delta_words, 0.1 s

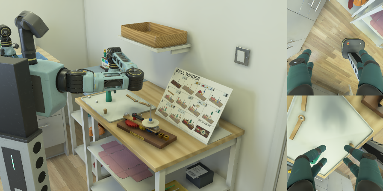R -176 684 1680, -5 100 1, -27 -1 -96, 43, tips 19 -29 131, 19 29 131, -19 29 131, -19 -30 131. L -798 574 1744, 0 100 0, 94 0 -34, 112, tips 19 66 131, 19 -66 131, -19 -66 131, -19 66 131. Base. Camera 1620, 0 40 92, 100 0 0

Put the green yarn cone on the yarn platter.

R left 42 down 16 away 69 ccw 12 tipright 2 open 1i500500500m500500500r500500500 L right 0 tipaway 0 B500500500
